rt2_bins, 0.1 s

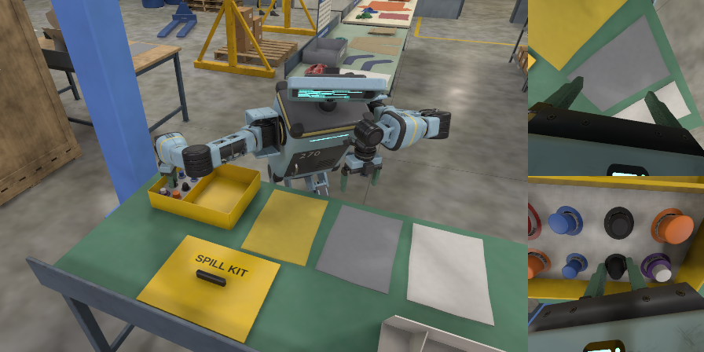R -40 -637 63, -1 0 -100, 92 -40 -1, 35. L 432 -7 248, 0 0 -100, 0 100 0, 110. Base. Camera 1257 -598 996, -77 23 -59, 29 96 -1

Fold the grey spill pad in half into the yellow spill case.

0 128 128 132 128 128 128 160 129 128 128 128 128 132 0 128 128 128
